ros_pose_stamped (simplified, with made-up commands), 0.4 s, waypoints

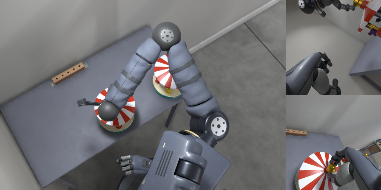R 425 -129 1026, 0 0 -100, 48 -88 0, 27, tips 13 25 124, 24 67 125, 6 68 125, -11 42 56, -22 42 51. L 240 45 930, 51 61 -60, -63 -21 -75, 25, tips 16 -19 107, 17 -75 107, 6 -43 74, -10 -40 66, -21 -39 59. Base. Camera 104 154 2216, 19 -30 -94, -77 -63 4
right_pose: {position: {x: 0.4251, y: -0.1286, z: 1.0262}, orientation: {x: 0.969, y: 0.248, z: 0.001, w: 0.002}}
right_gripper: {position: 0.0271}
right_thumb: {thumb_x: 0.0134, thumb_y: 0.0251, thumb_z: 0.1241}
right_index: {index_x: 0.0240, index_y: 0.0669, index_z: 0.1252}
right_middle: {middle_x: 0.0056, middle_y: 0.0676, middle_z: 0.1253}
right_ring: {ring_x: -0.0105, ring_y: 0.0424, ring_z: 0.0563}
right_little: {little_x: -0.0221, little_y: 0.0418, little_z: 0.0514}
left_pose: {position: {x: 0.2404, y: 0.0445, z: 0.9303}, orientation: {x: -0.773, y: 0.451, z: -0.075, w: 0.440}}
left_gripper: {position: 0.0251}
left_thumb: {thumb_x: 0.0161, thumb_y: -0.0188, thumb_z: 0.1068}
left_index: {index_x: 0.0166, index_y: -0.0745, index_z: 0.1074}
left_middle: {middle_x: 0.0062, middle_y: -0.0434, middle_z: 0.0741}
left_ring: {ring_x: -0.0097, ring_y: -0.0403, ring_z: 0.0657}
left_little: {little_x: -0.0215, little_y: -0.0393, little_z: 0.0595}
base: {forward: 0.0000, left: 0.0000, turn_left: 0.000}

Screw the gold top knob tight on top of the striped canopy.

right_pose: {position: {x: 0.4246, y: -0.1294, z: 1.0261}, orientation: {x: 0.813, y: 0.582, z: 0.000, w: 0.002}}
right_gripper: {position: 0.0398}
right_thumb: {thumb_x: 0.0145, thumb_y: 0.0195, thumb_z: 0.1241}
right_index: {index_x: 0.0240, index_y: 0.0746, index_z: 0.1253}
right_middle: {middle_x: 0.0056, middle_y: 0.0747, middle_z: 0.1253}
right_ring: {ring_x: -0.0100, ring_y: 0.0398, ring_z: 0.0630}
right_little: {little_x: -0.0216, little_y: 0.0400, little_z: 0.0565}
left_pose: {position: {x: 0.2403, y: 0.0437, z: 0.9301}, orientation: {x: -0.773, y: 0.451, z: -0.075, w: 0.439}}
left_gripper: {position: 0.0258}
left_thumb: {thumb_x: 0.0161, thumb_y: -0.0196, thumb_z: 0.1068}
left_index: {index_x: 0.0166, index_y: -0.0744, index_z: 0.1073}
left_middle: {middle_x: 0.0062, middle_y: -0.0436, middle_z: 0.0736}
left_ring: {ring_x: -0.0097, ring_y: -0.0405, ring_z: 0.0657}
left_little: {little_x: -0.0213, little_y: -0.0393, little_z: 0.0595}
base: {forward: 0.0001, left: 0.0000, turn_left: -0.001}
